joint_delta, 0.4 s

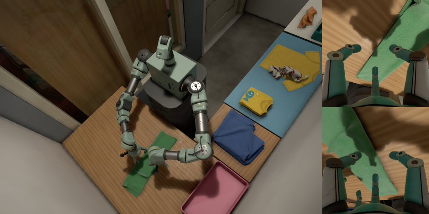R joints 69 -7 -68 60 97 -115 -119, 554 106 852, 5 8 -100, -79 -60 -9, 74, tips 0 -45 147, 39 23 147, -39 23 146. L joints 84 48 -98 103 -122 91 5, 486 250 853, 0 -6 -100, 92 -40 2, 75, tips 0 45 146, 39 -23 147, -39 -23 146. Torso joints 357. Base. Camera 542 605 2204, -24 -41 -88, -67 73 -16

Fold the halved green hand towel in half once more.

R509484494453529471512501t500500500i500500500m500500500 L496459497421506495466499t500500500i500500500m500500500 B500500500
